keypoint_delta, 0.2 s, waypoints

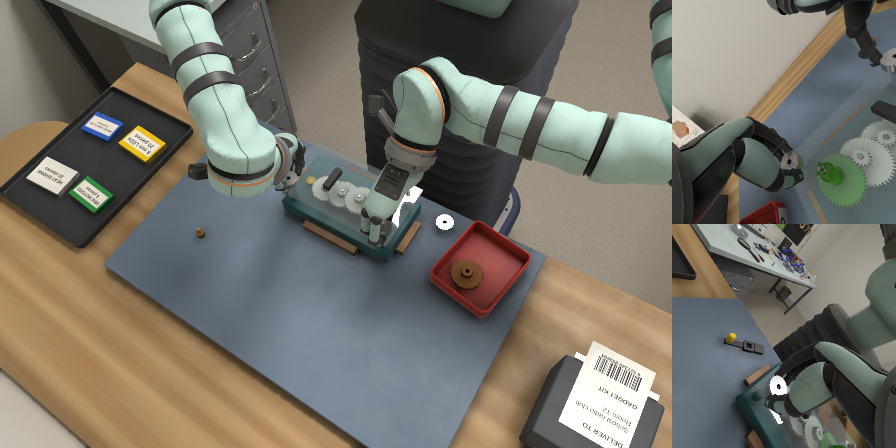R -136 639 455, 0 100 0, 32 0 95, 22, tips 12 21 105, 18 56 106, 3 55 105. L 5 640 362, 0 100 0, 54 0 84, 21, tips 13 -23 105, 17 -57 106, 4 -55 106. Base. Camera 1558, -8 86 50, 100 10 0

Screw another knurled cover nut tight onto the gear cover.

R500500500495501521505501479t503518495i499488496m500495499 L500500500500501479499501521t501483495i500512496m500508497 B500500500
